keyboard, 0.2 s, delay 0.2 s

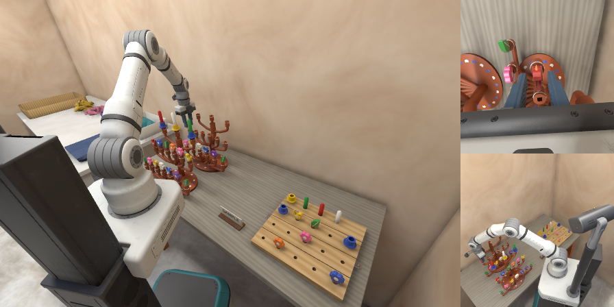R -280 469 1107, 0 100 1, 62 0 79, 29. Base. Camera 667, -4 53 85, 100 8 0

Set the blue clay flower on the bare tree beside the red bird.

> d24 r1 s30
